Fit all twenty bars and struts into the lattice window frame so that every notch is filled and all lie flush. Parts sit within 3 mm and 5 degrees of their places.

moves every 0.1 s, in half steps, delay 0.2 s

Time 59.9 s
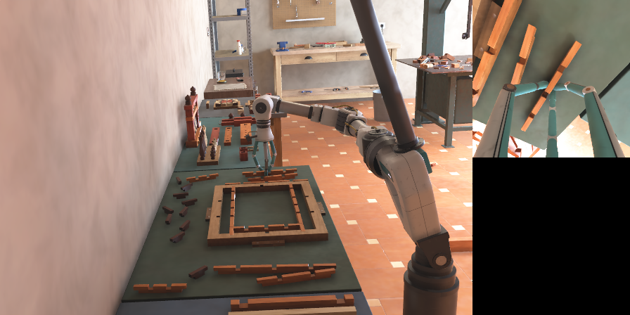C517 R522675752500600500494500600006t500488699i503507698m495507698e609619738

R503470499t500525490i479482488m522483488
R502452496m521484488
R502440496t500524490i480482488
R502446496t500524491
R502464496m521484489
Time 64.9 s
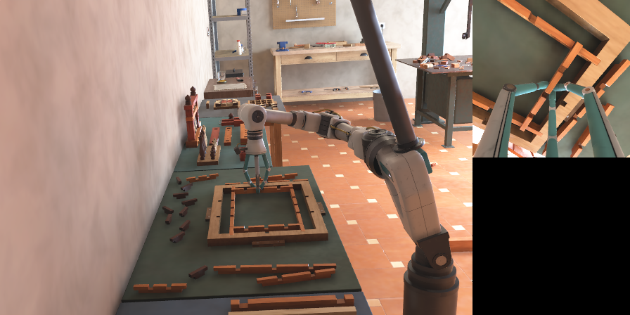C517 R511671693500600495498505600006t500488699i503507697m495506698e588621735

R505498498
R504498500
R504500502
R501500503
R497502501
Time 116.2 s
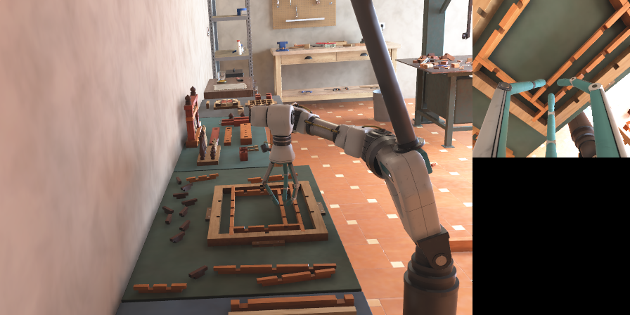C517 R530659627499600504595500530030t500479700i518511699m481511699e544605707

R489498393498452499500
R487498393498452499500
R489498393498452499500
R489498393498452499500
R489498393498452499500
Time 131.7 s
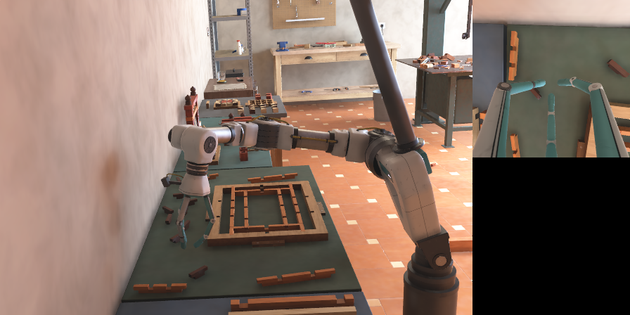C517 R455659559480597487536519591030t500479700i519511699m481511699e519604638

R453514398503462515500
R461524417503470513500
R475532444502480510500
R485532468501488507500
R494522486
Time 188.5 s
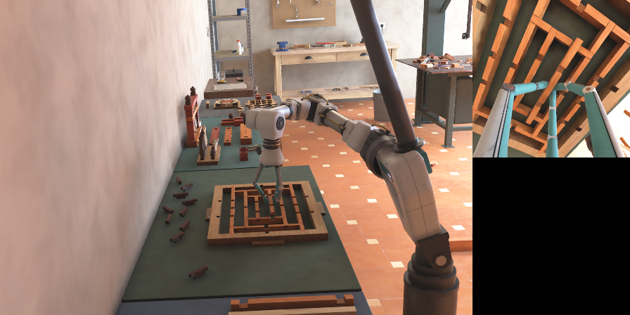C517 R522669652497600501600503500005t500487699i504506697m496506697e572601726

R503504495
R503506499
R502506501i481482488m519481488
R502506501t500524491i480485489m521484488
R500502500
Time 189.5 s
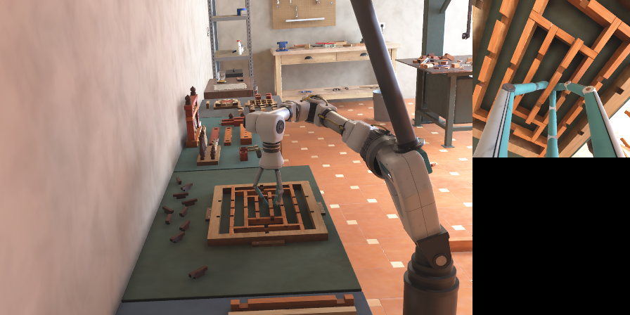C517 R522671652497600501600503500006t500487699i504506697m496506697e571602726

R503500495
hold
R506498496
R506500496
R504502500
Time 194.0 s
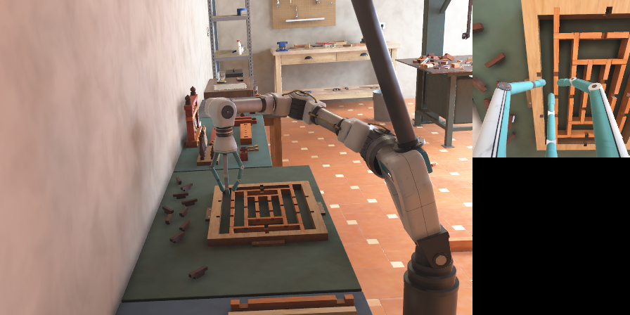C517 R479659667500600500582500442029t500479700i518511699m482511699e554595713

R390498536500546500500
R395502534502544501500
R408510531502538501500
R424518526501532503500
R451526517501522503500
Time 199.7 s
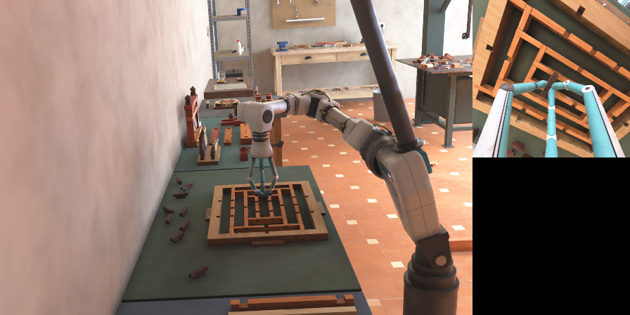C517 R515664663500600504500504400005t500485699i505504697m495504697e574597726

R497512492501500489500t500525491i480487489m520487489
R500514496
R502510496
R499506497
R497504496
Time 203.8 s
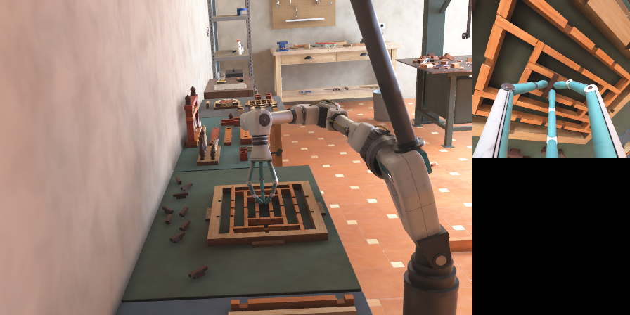C517 R515671662500596472498472404013t500485699i510508699m491508698e586609734

R501496498497500501500
Rt500503499i501499500m498498501
Rt500503499
Ri501499500
R501496498t500500499i503500500m498500500
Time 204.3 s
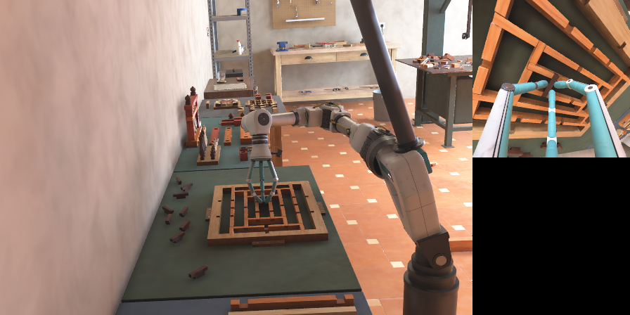C517 R515670662499594465499465406015t500485700i511508699m490508699e590612735

R503494499t500496500i505502500m494502500
R502492501t500494500i507503500m492503500
R502490501i505503501
R501476498t500497500m495502501
R499458493i502501501
R490444470504494502500m499501501e471470490
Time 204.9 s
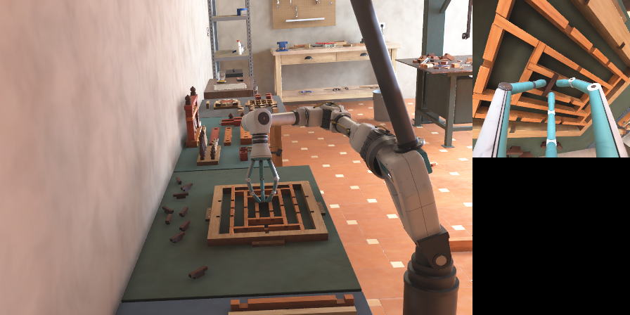C517 R515669663499594465499465406027t500480699i517510699m483510699e590612735

R478444442504488505500e446456479
R464458408508482506500m501500500
R454474384512478508500
R447486370513476509500
R444492364512474511500
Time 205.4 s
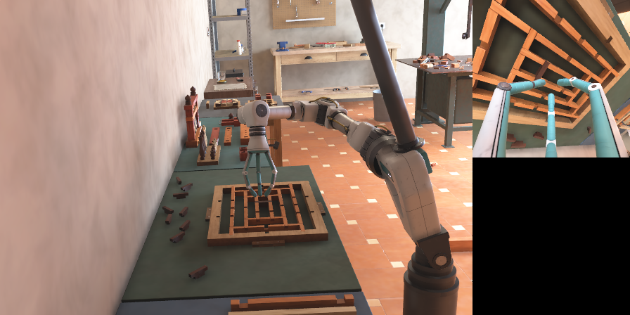C517 R512661655499594467504467406031t500479699i518511700m481511700e582606732

R445494362511474510500e383450413
R445496362511474510500e385452401
R445498362512474508500e393456394
R445498362512474508500
R444498364512474508500
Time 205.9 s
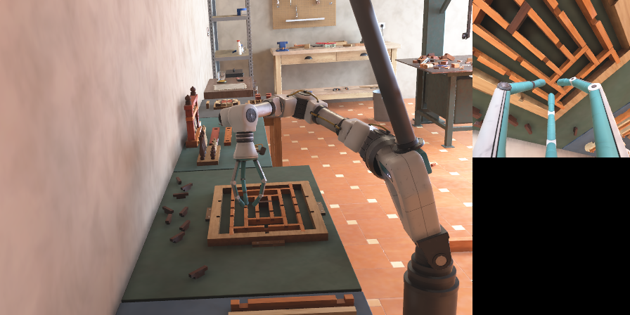C517 R500659629499597475524476406030t500479699i518511700m481511700e557594715

R447498363512474508500
R444498364512474508500
R445496362512472508500
R445496362512472506500e438488349
R447496363512472506500e444496341
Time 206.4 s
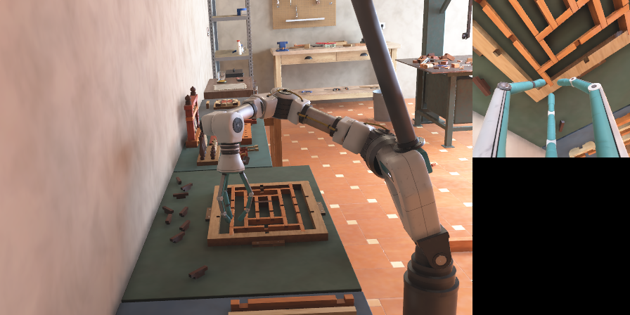C517 R487659601498599484542486410030t500479699i518511700m481511700e536587688

R446496364512474506500e455502338
R446496364512474506500
R445498366513474505500
R447502370512474504500
R454512384512478504500
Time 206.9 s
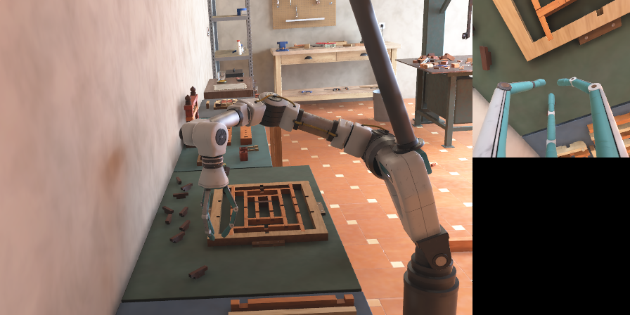C517 R474659571497600494561497421030t500479699i518511700m481511700e524587647

R463520405509482505500
R476528434505486503500
R484530461503492504500
R494522481
hold
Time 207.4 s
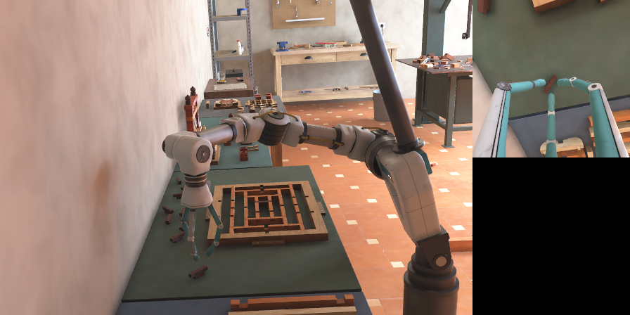C517 R466663550497600501572502431030t500479699i518511700m481511700e524594620

hold
hold
R502500501
hold
hold
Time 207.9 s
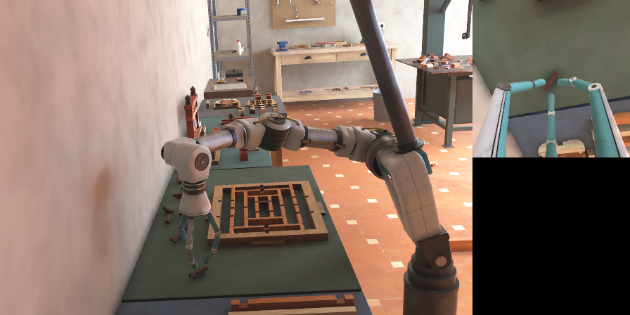C517 R465665549496600501572503431030t500479699i518511700m481511700e524595619

hold
R504498502
hold
hold
hold
hold
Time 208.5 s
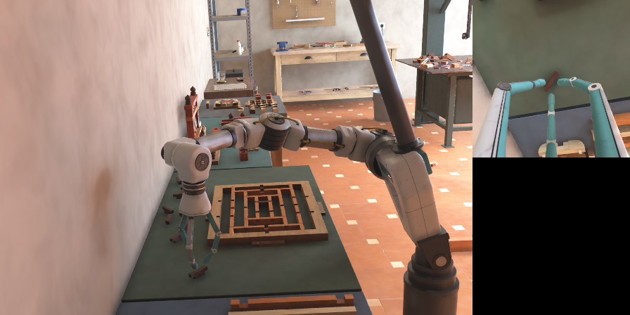C517 R465665549496600501572503431030t500479699i518511700m481511700e524595619

R503516499t500498500i501500500m499500500
R505532498500502500500
R504544500
R503540499
R503526499
hold
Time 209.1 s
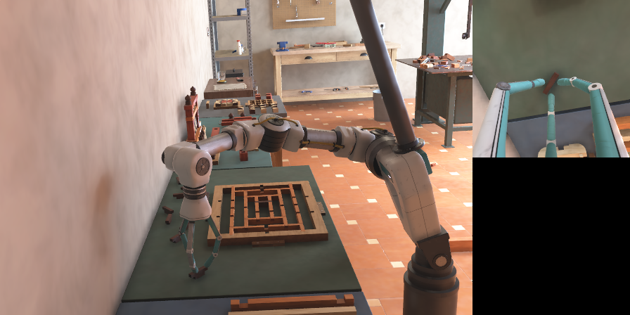C517 R465670549496600501572503431032t500477699i519511700m481511700e523597620

hold
hold
hold
Rt500505500i494497500m506497500
Rt500511500i489494500m511494500
Rt500512500m511494500
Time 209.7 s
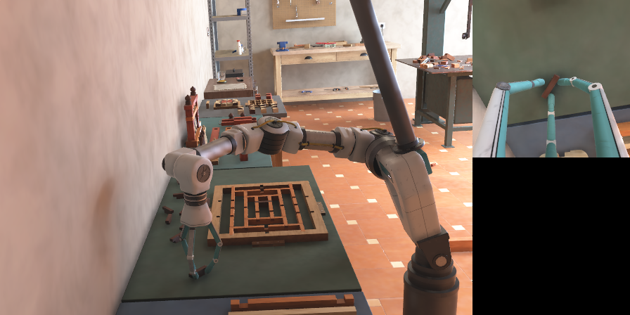C517 R465673549496600501572503430032t500477699i519511700m481511700e522598621

Rt500505500i495497499m505497499
Rt500504498i495496497m505496497
Rt500512494i485489492m515490492
Rt500521491i475485487m524485487
Rt500523491i475484487m524484487
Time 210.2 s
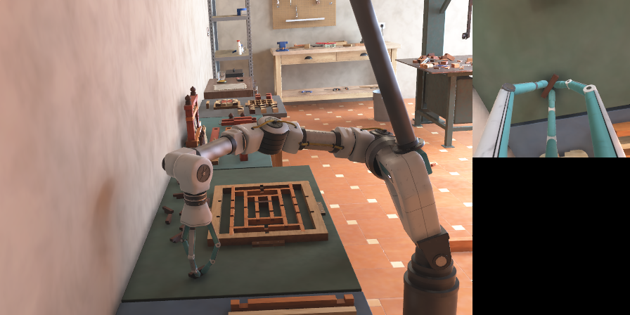C517 R465673549496600501572503430009t500485699i507506698m493506698e522598621

Rt500523491i479484489m521484489
Ri478484488m522484488
R503488499
R503470499
R505448503500498500500
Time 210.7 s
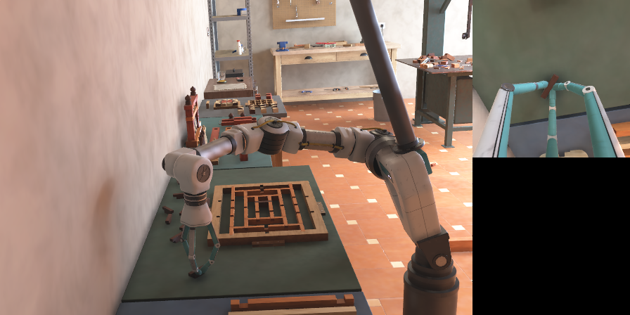C517 R465673549496600501572503430005t500486698i504506697m496506697e522598621

R513428509500496500500
R530426529500488500500
R552438556500478500500
R572458579500470500500
R584478595500464500500
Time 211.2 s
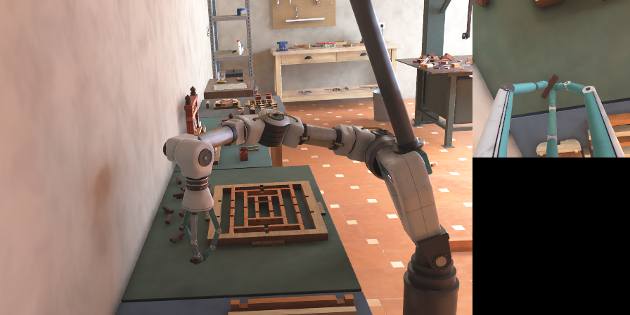C517 R469661553496600500576503435005t500486698i504506697m496506697e523591627

R591490598501462498500e512470639
R593496599501460498500
R593498599501460498500
R593498599501460498500
R591498598501462498500
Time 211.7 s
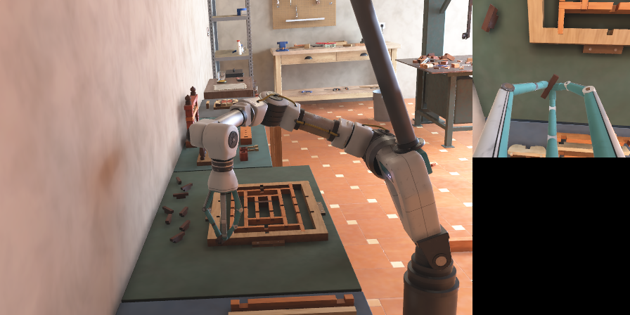C517 R485658571495600499589504455005t500486698i504506697m496506697e525584651

R593498599501462498500
R591498598503462499500
R588502596503462499500e546508609
R580506586503466499500
R569516571501470498500
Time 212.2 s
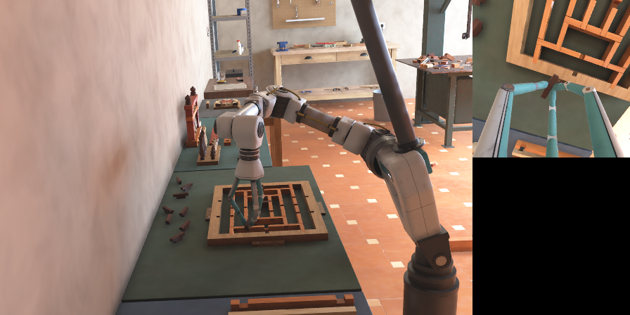C517 R503658593495600498598504481005t500486698i504506697m496506697e532583677

R551524553501478498500
R533530532501486498500
R519526516
hold
hold
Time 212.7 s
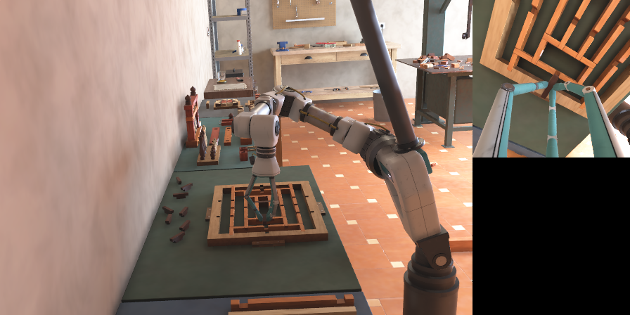C517 R515663605496600497600504499005t500486698i504506697m496506697e540586693

hold
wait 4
R500498496
hold
hold
hold
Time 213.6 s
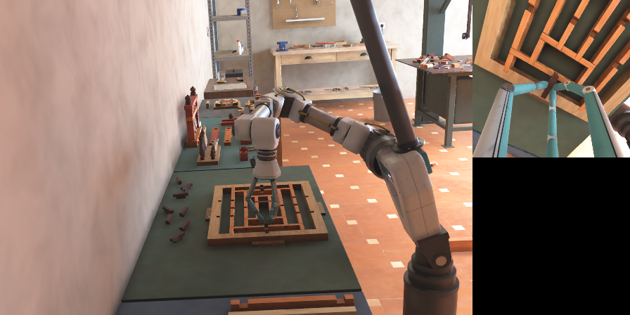C517 R515664606496600498600504499005t500486698i504506697m496506697e540587693

hold
R506506501490498502500
R508514502483498503500
R507516504484500501500
R505514503489500499500
hold
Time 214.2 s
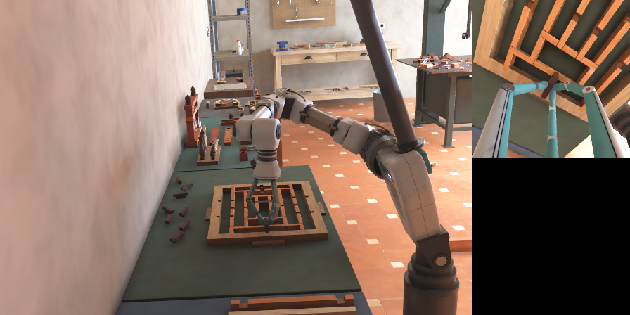C517 R516666606495599491600504500005t500486698i504506697m496506697e542590698

R504504502
R504504502t500522492
R502508501
R501512498502500501500
R502512496
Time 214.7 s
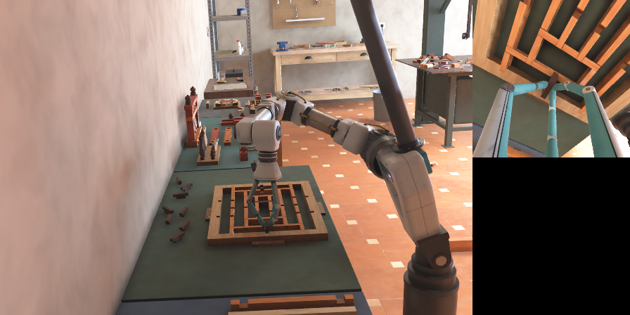C517 R516667606496599489600504499005t500486698i504505697m496505697e542592700

R501506494502500501500
R498502495
R497500496
R496500498
R498500499504504500500
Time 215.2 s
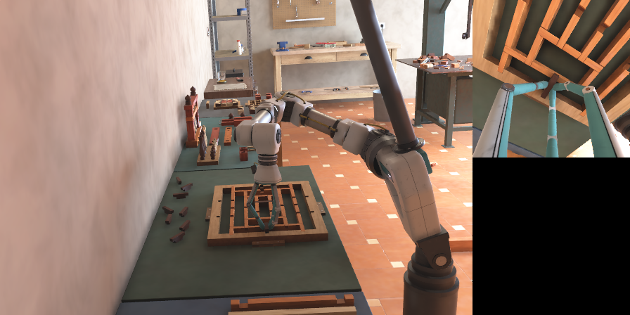C517 R516670606496599490600504499005t500486698i504506697m496506697e541592699

R500502500506506501500
R503502499506502501500
R504502500504496500500
R504502500503492499500
R504500500503490499500
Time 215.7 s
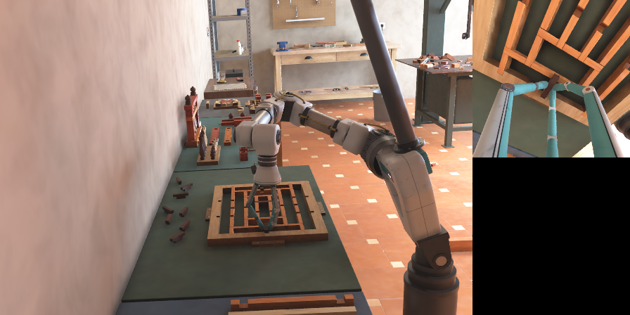C517 R515670606495600492600504498005t500487698i503506697m496506697e540592697

R504500497504494500500
R503502495506500501500
R501506494508504502500
R500508496506506501500e492494485
Re497492489
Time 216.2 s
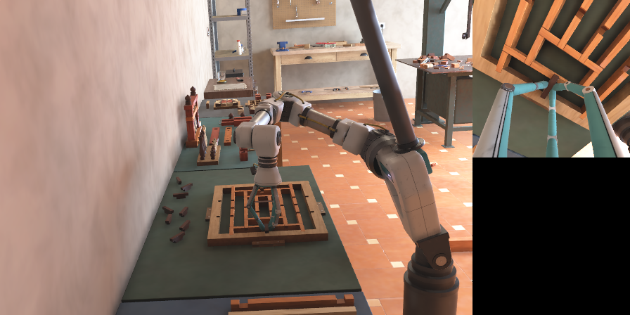C517 R516671606496600495600504502005t500486698i504506697m496506697e539591696

hold
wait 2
Rt500518494i482486491m518486491
Rt500513496i488489495m512490495
Rt500509497i493492497m507492497
R505500498t500507498i496494498m504494498
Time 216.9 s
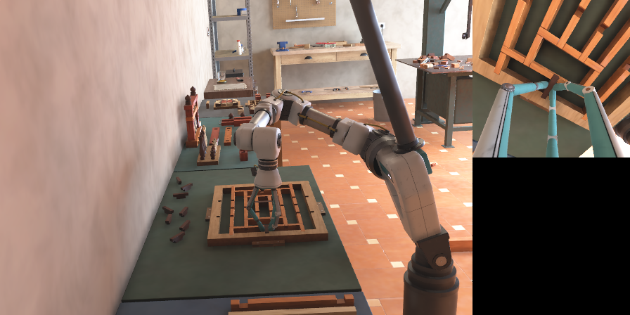C517 R516672606496600497600504500006t500487698i504506697m496506697e539589694

R507500499501500498500t500505499i498495499m502495499
R504498497500500487500t500504499i500496499m500496499
R499496497502500474500t500503499i502498500m499498500
R493496496501500462500i503499500m498499500
R490494497501498458500i503500501m498499501
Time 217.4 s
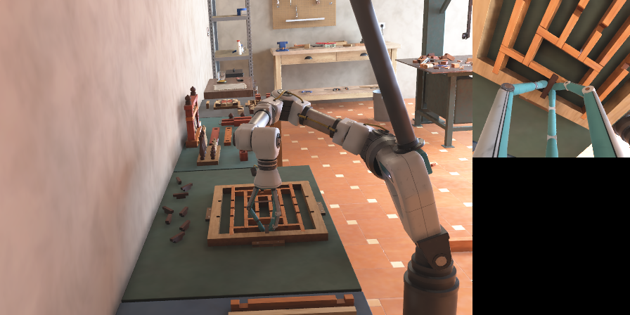C517 R516672606502600498600498500008t500484699i505505698m494505698e537591693

R490496497501498458500t500503500m498499501
R490496497501500458500
R490496497503500459500t500502500
R490496497502500461500i502499500m499499500
R494496499501498471500
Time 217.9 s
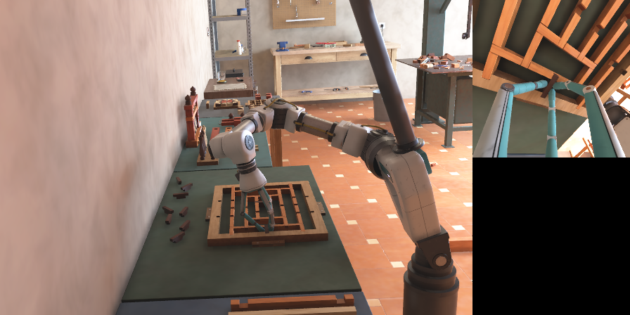C517 R516671606532595499595468500012t500484700i507507699m492506699e532597687

hold
R501498498
hold
hold
hold
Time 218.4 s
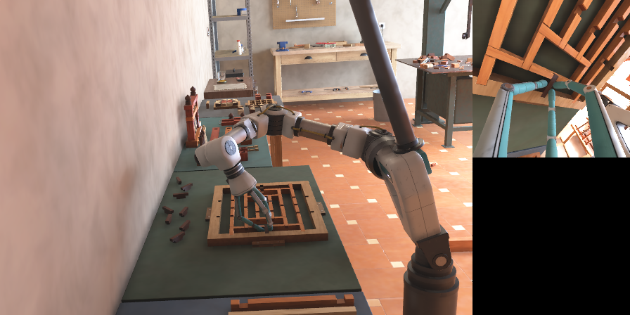C517 R515670606543590499590457501013t500483700i509507699m491507699e529600683

hold
R503498499
Ri500499500
R504500500
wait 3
R501496498t500501500m500499500
R501494498t500501500i500500501m501500500
R499494497t500499500i501501500m499501500
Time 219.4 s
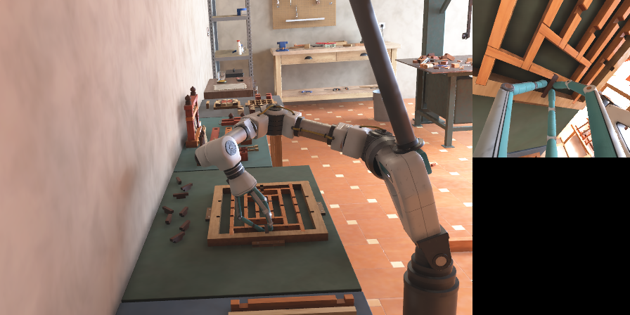C517 R515670606543590499590457501013t500483700i509507699m491506699e529600683

R501490498t500498500i502501500m498501500
R501476498t500497500i503501500m497501500
R498460499502502501500t500496500i506503500m493503500
R479446505503504504500i507503500m493503500
R455444513504508509500i506502500m494503500
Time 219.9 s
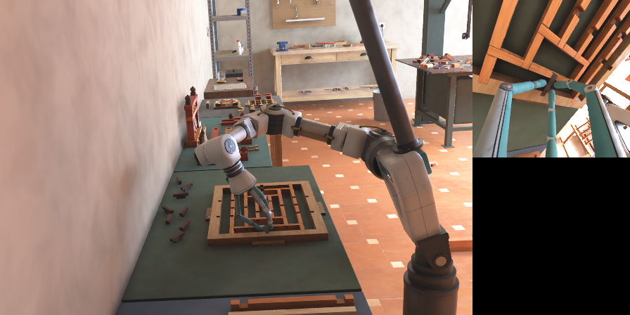C517 R515667606543590500590457500020t500480700i512508699m488508699e529599683

R423454524505510516500i504501500m497501500e506468492
R401470530507514522500
R385482536508516524500
R380490537507518526500
R376494540505518525500
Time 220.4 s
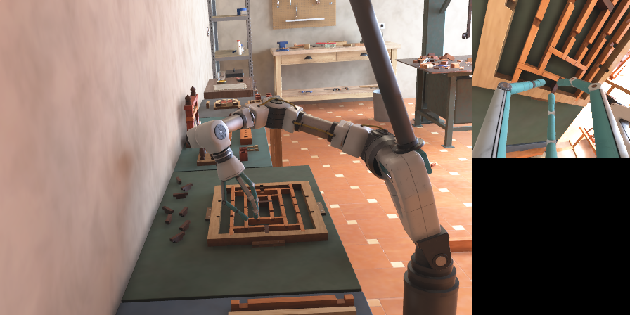C517 R501660610535594500593465493030t500478700i518511699m482511699e530594682

R376496540504520527500
R376496540504520527500
R377498538504520527500
R380498537504518527500
R385502536504518527500e487504469
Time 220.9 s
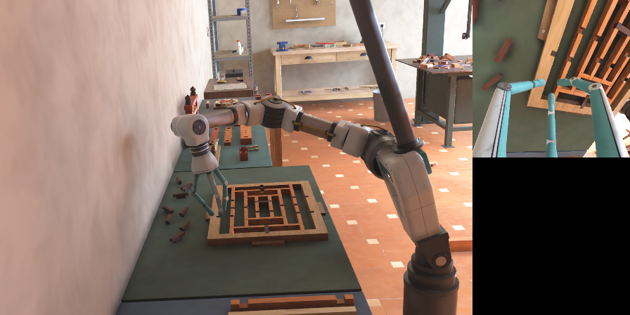C517 R471659619516599499596484477030t500478700i518511699m482511699e528593677

R399510531503516524500e486508470
R419518526502512519500
R446526517502508514500
R468528510
R487520504
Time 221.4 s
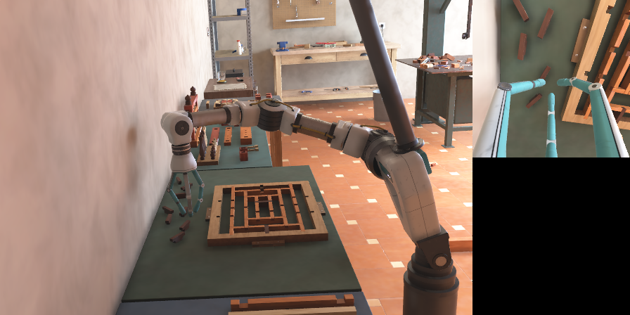C517 R451662625503600500595497468030t500478700i518511699m482511699e526593672

R496510500501502503500
R501502498
hold
hold
hold
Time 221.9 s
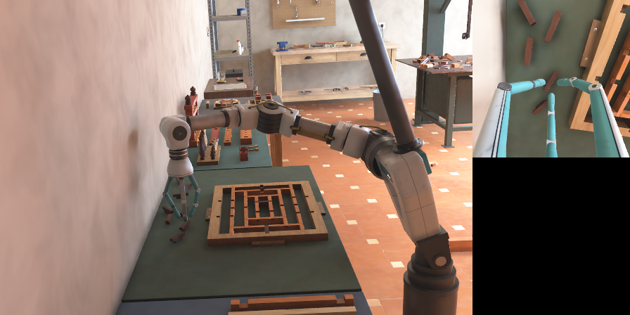C517 R448665626500600500594500466030t500478700i518511699m482511699e526595672

hold
hold
R504496497
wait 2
R503512499t500499499i501501500m498501500
R503528499
R504540500t500499500
R503538499
R503526499
